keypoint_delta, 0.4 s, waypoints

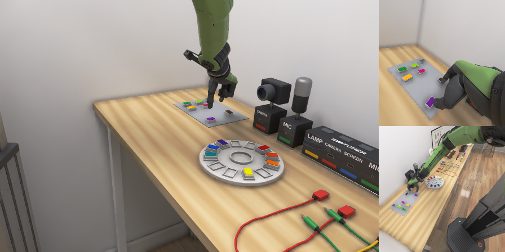R 97 320 919, -13 97 22, 62 -9 78, 30, tips 15 16 124, 15 78 126, 6 44 74, -10 40 66. Base. Camera 1245, 1 41 91, 100 -3 0

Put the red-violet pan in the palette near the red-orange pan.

R467511603527503516555499480t500500500i500500500m500500500r500499500
